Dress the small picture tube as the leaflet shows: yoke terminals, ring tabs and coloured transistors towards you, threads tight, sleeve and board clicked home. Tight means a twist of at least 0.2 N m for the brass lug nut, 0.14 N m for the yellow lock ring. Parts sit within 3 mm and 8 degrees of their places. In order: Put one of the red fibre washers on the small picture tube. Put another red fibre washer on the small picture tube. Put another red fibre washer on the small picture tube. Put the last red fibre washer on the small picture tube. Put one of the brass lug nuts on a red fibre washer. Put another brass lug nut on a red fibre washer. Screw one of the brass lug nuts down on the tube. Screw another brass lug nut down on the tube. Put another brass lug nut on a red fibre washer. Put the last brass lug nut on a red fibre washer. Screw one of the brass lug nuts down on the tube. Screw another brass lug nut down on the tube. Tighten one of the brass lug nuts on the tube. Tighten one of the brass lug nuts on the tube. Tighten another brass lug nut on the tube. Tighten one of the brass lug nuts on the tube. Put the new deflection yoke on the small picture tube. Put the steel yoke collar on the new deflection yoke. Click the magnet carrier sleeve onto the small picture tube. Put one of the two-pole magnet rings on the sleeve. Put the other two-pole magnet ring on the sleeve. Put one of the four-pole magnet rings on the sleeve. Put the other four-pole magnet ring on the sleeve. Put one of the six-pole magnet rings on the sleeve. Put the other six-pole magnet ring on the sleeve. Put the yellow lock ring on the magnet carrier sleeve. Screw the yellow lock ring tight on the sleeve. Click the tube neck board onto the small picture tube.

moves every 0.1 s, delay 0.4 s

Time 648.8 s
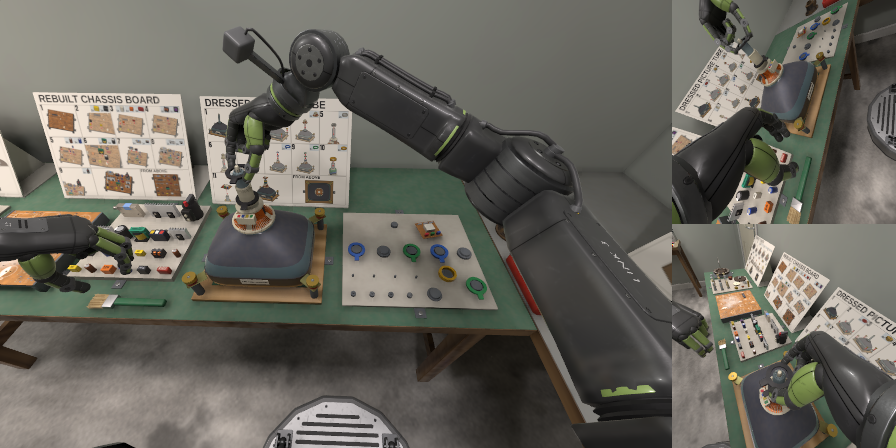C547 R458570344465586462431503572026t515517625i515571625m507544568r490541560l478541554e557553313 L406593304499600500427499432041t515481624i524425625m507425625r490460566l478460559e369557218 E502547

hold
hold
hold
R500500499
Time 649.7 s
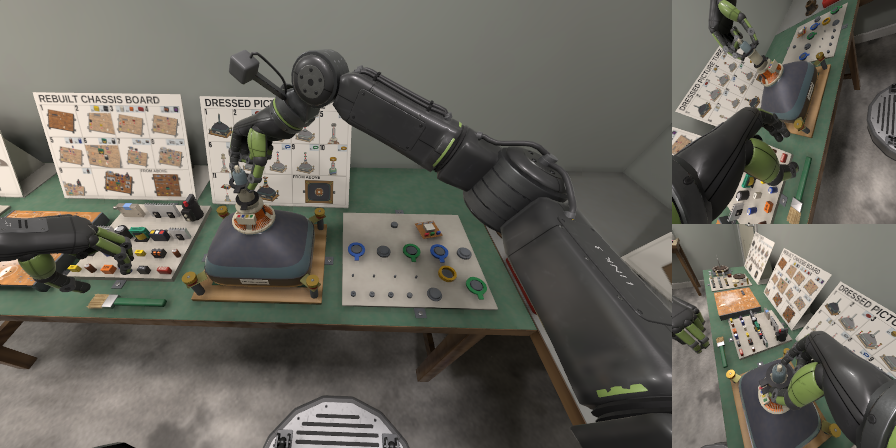C547 R458575344465586462431503572026t515517625i515571625m507544568r490541560l478541554e558556313 L406593304499600500427499432041t515481624i524425625m507425625r490460566l478460559e369557218 E502547

R501504499
R501504500
R501504499
R501504499
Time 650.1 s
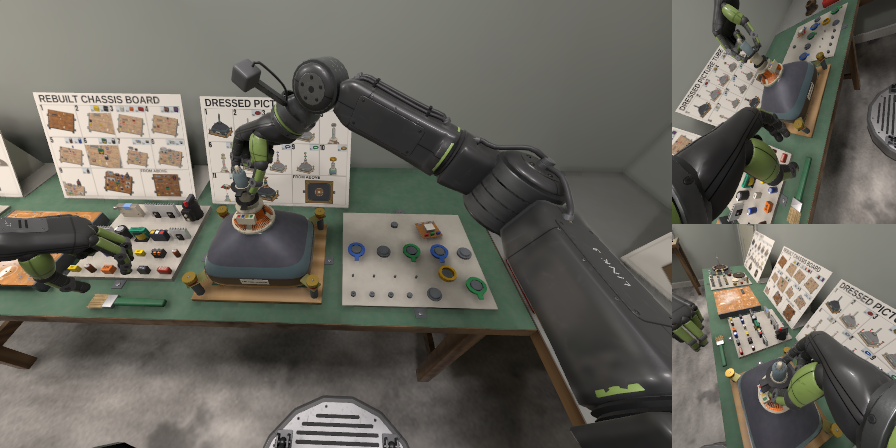C547 R458577344465586462431503572026t515517625i515571625m507544568r490541560l478541554e558557313 L406593304499600500427499432041t515481624i524425625m507425625r490460566l478460559e369557218 E502547

R501504499
R501504499
R501504499e500500500
R501505499e501499500
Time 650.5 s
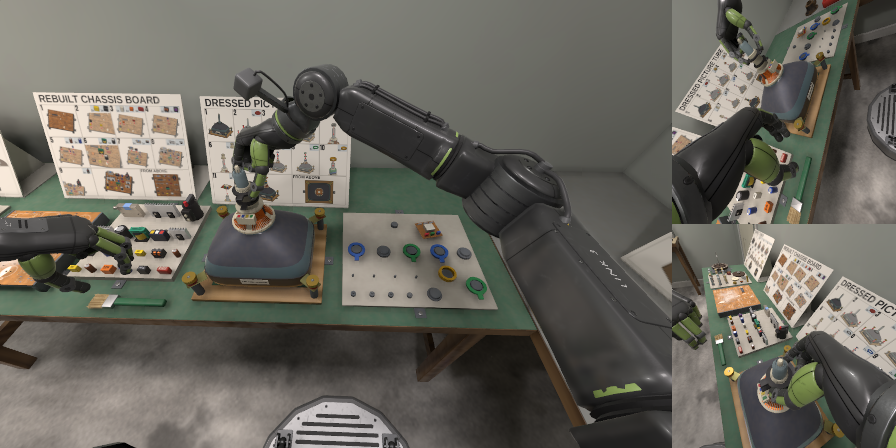C547 R458579344465586462431503572026t515517625i515571625m507544568r490541560l478541554e559558313 L406593304499600500427499432041t515481624i524425625m507425625r490460566l478460559e369557218 E502547

R501504499
R501504499
R501502500
hold
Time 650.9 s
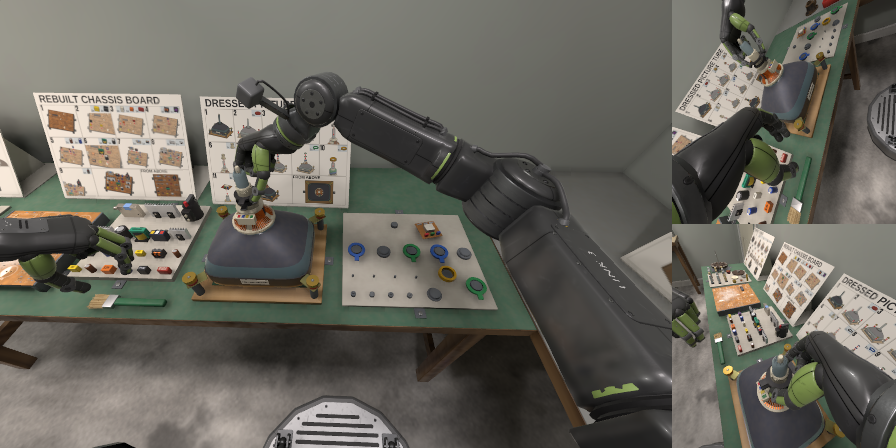C547 R458582344465586462431503572026t515517625i515571625m507544568r490541560l478541554e559559313 L406593304499600500427499432041t515481624i524425625m507425625r490460566l478460559e369557218 E502547

hold
R501499499
hold
Rt500502500i500498500
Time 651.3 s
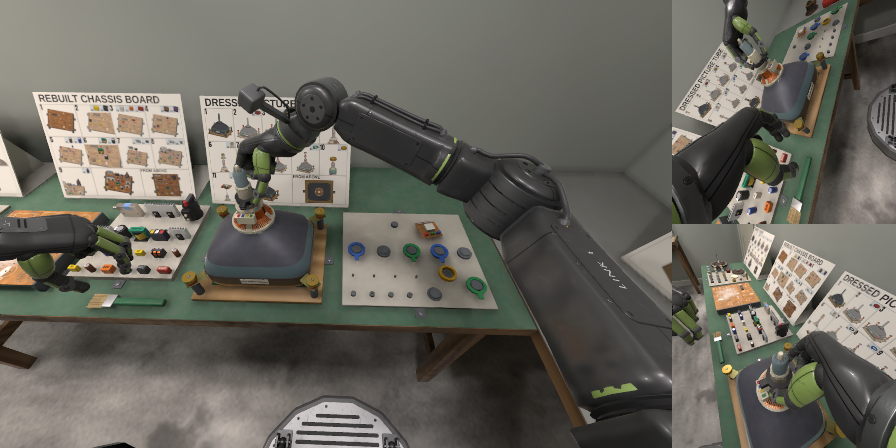C547 R458583344465586462431503572026t515517625i515571625m507544568r490541560l478541554e559560313 L406593304499600500427499432041t515481624i524425625m507425625r490460566l478460559e369557218 E502547

Rt500499500i500499500
Rt500498500i500502500
Rt500496500i500504500
Rt500495500i500509500m500500502r500500502l500500501
Rt500497500i500507500m500499504l500499503
Rt500499500m500499505r500500503l501499504
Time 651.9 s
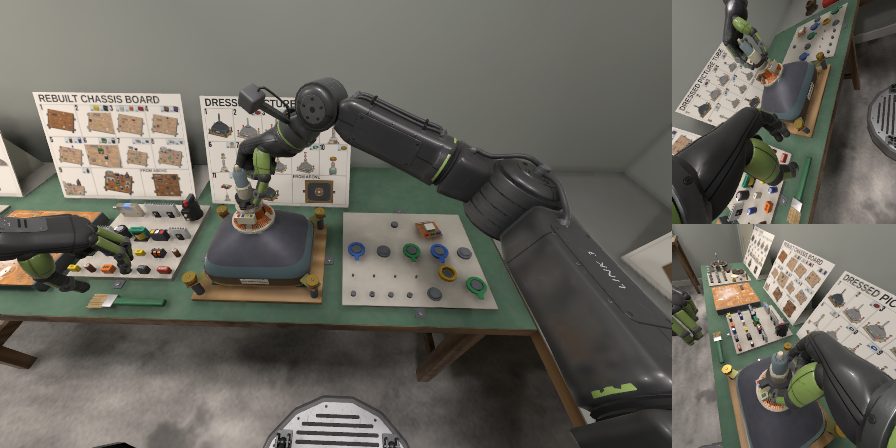C547 R458583344465586462431503572026t515517625i515571625m507544568r490541560l478541554e559560313 L406593304499600500427499432041t515481624i524425625m507425625r490460566l478460559e369557218 E502547

Rt500501500l501499503
R504497502t500498500i500504500m500500502r500500502l501499502
R509493506m500500501r500500502
R517490512l500500501
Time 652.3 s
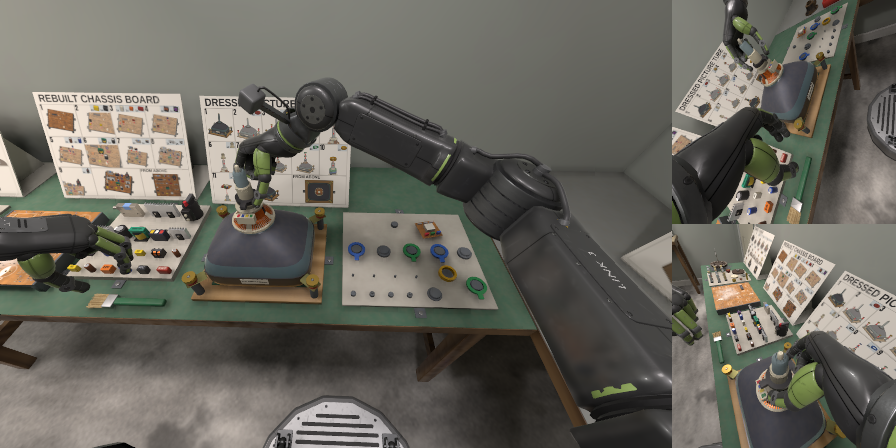C547 R458584344465586462431503572035t515512625i515579625m507544570r490541561l478540555e559560313 L406593304499600500427499432041t515481624i524425625m507425625r490460566l478460559e369557218 E502547

R524489517m500500501
R532497515r500499501
R539512508501500500500
R543525501502500500500
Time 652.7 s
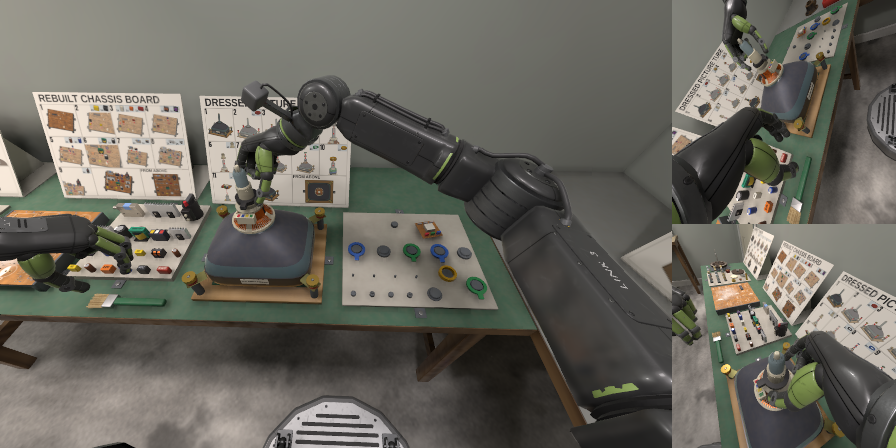C547 R460582345465586462431503572037t515511625i515583625m507543573r490541564l479539559e560559313 L406593304499600500427499432041t515481624i524425625m507425625r490460566l478460559e369557218 E502547

R543531498
R542533496501500500500e538520486
R541535495501500500500e536520484
R541535495501500500500e534520482
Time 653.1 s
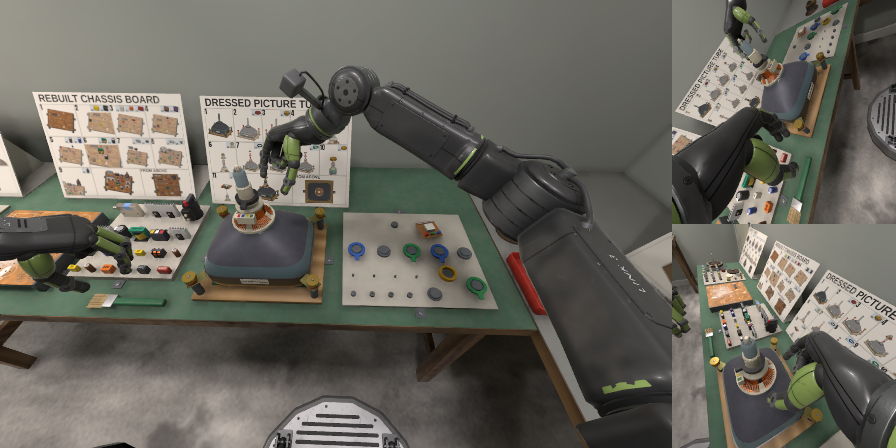C547 R473583351465586463431503572038t515510625i515584625m507543574r490540566l479539559e568561312 L406593304499600500427499432041t515481624i524425625m507425625r490460566l478460559e370557218 E502547

R541536496501500500500e532520480
R538535496e527519480
R534535496e522517481
R529532497500500500500
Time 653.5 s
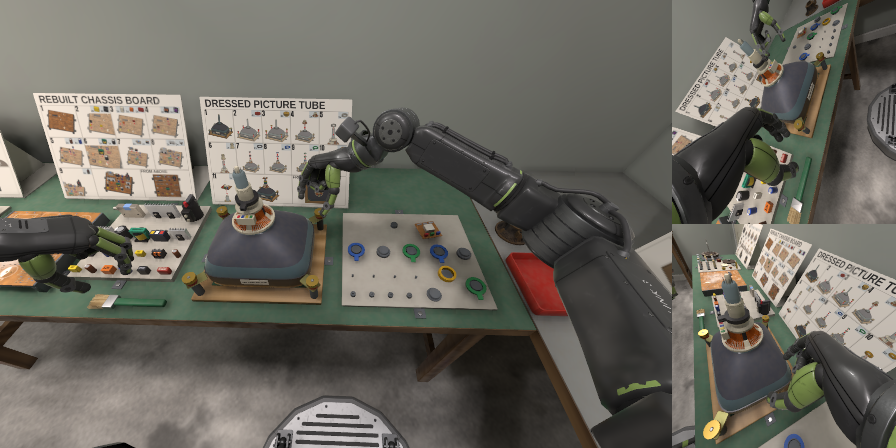C547 R490598350464587465431501573039t515510625i515584625m507543574r490540566l479539559e585571306 L406593304499600500427499432041t515481624i524425625m507425625r490460566l478460559e369557218 E502547

R522527498
R515521499
R509515499
R504509499
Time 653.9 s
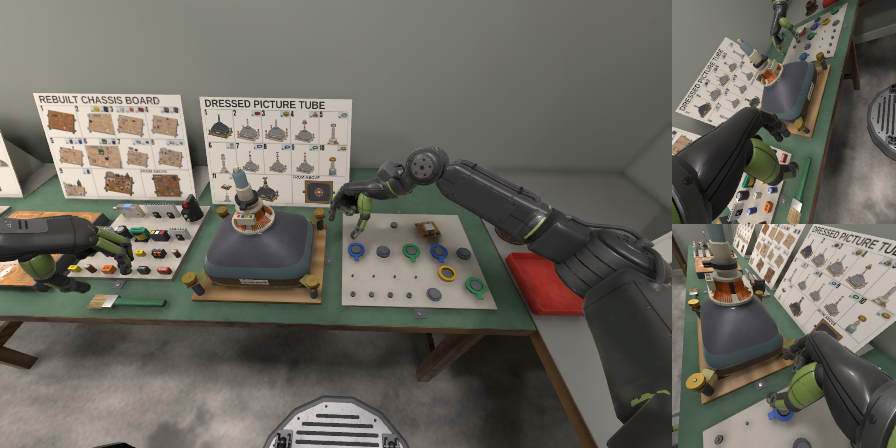C547 R507614348464587466431500573039t515510625i515584625m507543574r490540566l479539559e597579297 L406593304499600500427499432041t515481624i524425625m507425625r490460566l478460559e369557218 E502547

R502505500
R501502500
hold
hold
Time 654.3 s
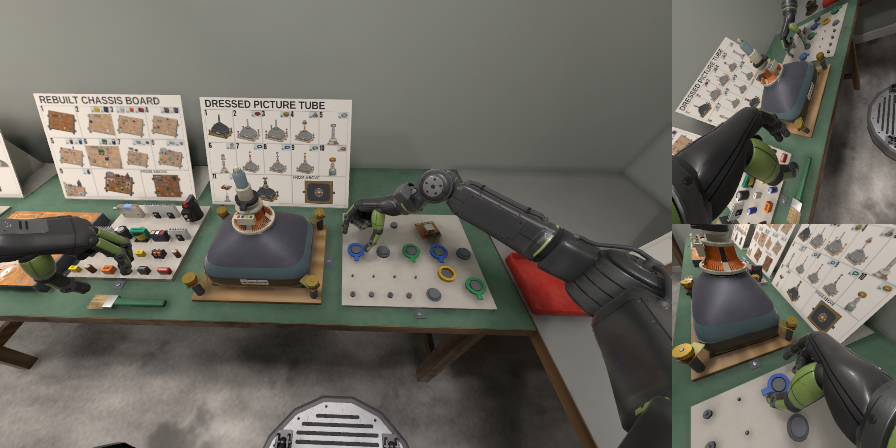C547 R514624348464587466431500573039t515510625i515584625m507543574r490540566l479539559e600584293 L406594304499600500427499432041t515481624i524425625m507425625r490460566l478460559e369557218 E502547

hold
hold
hold
hold
hold
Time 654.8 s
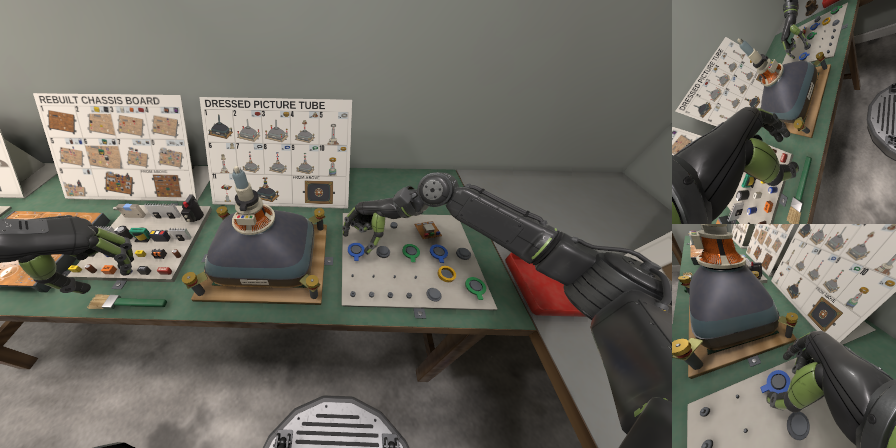C547 R514625348464587466431500573039t515510625i515584625m507543574r490540566l479539559e600585293 L406593304499600500427499432041t515481624i524425625m507425625r490460566l478460559e369557218 E502547

hold
R501507500
R502514500500500501500
R502515499
R502511500
R501507500
R500504500t500504500i501495500
hold
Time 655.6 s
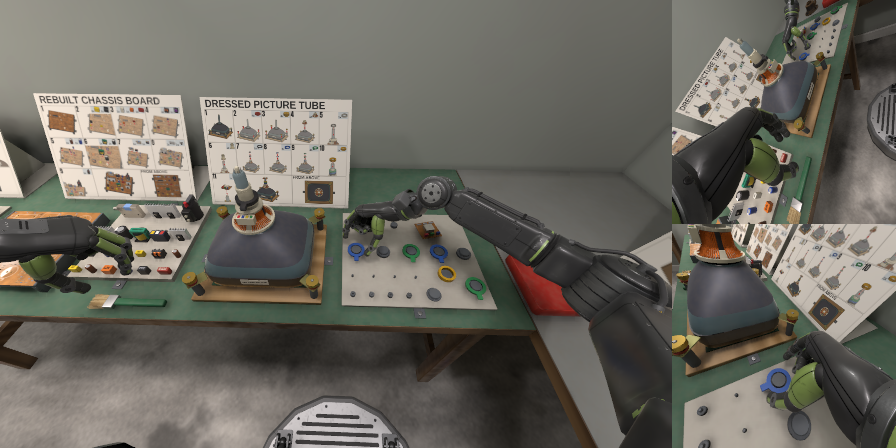C547 R514629348464587466431500573039t515510625i515584625m507543574r490540566l479539559e600586292 L406593304499600500427499432041t515481624i524425625m507425625r490460566l478460559e369557218 E502547

R501501499t500504500i500495500
Rt500503500i500495500
Rt500503500i500495500
Rt500504500i500495500
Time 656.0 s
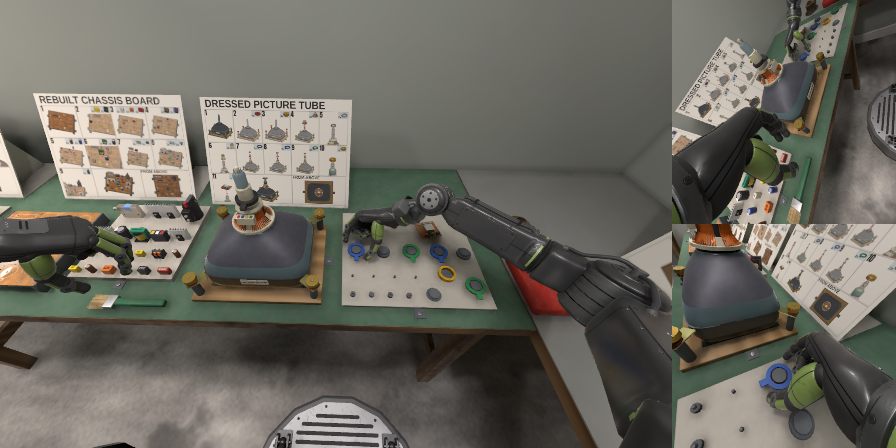C547 R514632348464587466431500573038t515511625i515583625m507543574r490540566l479539559e599588292 L406593304499600500427499432041t515481624i524425625m507425625r490460566l478460559e369557218 E502547

Rt500504500i500496500
Rt500504500i500496500
Rt500505500i500496500
Rt499503500i500498500
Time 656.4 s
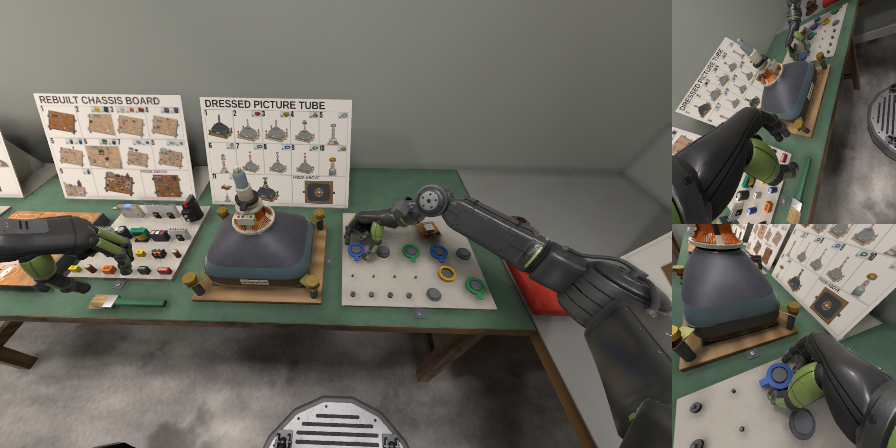C547 R514633348464587466431500573030t515515625i515576625m507543574r490540566l479539559e599588292 L406593304499600500427499432041t515481624i524425625m507425625r490460566l478460559e369557218 E502547

Rt500508499i501493499m500500498r500500499l500500499
Rt500513497i501488497m500500497r500500497l501500497
Rt500508498i501493498m500500497
R501500500t500505499i501495499m500500497r500500497
Rm500500497r500500497l500500498
Rm500500497l500500498
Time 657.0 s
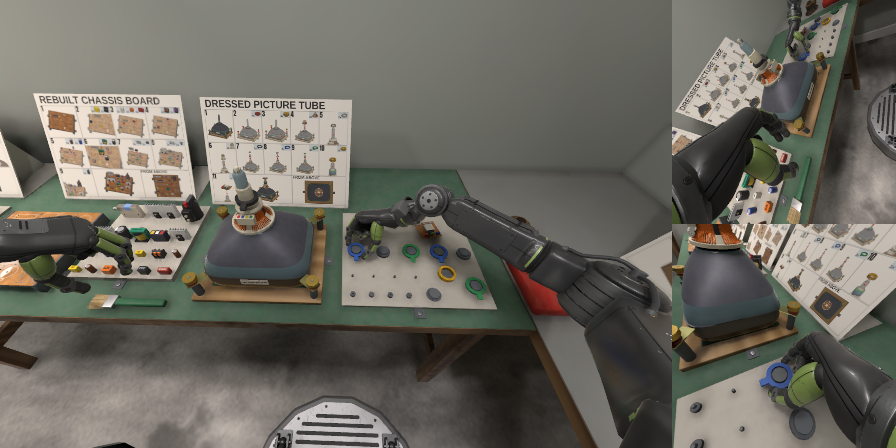C547 R514633348464587466431500573024t516519625i515572625m507543572r490540565l479539558e599588292 L406593304499600500427499432041t515481624i524425625m507425625r490460566l478460559e369557218 E502547

Ri500494499m500500497r500500497l500500498
hold
Rm500501498r500501498l500501499
hold
